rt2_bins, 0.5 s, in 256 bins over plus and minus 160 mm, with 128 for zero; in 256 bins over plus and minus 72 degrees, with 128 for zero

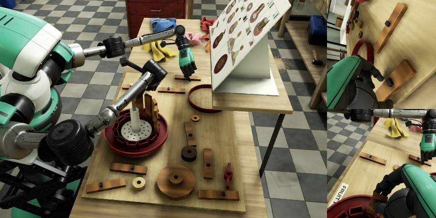R 468 80 164, -37 0 -93, 7 100 -3, 7, tips 15 34 124, 24 55 126, 6 56 125, -10 43 56, -22 42 51. L 659 413 30, 40 -1 -92, 4 100 0, 25, tips 15 -19 124, 15 -75 126, 6 -44 74, -10 -40 66, -22 -39 59. Base. Camera 652 -749 826, -8 75 -66, 99 10 -1

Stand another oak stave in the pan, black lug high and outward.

0 128 127 126 128 128 128 255 128 128 128 128 128 128 128 128 128 128 128 128 128 128 128 128 128 125 128 128 128 189 128 128 128 128 128 128 128 128 128 128 128 128 128 128 128 128 128 128
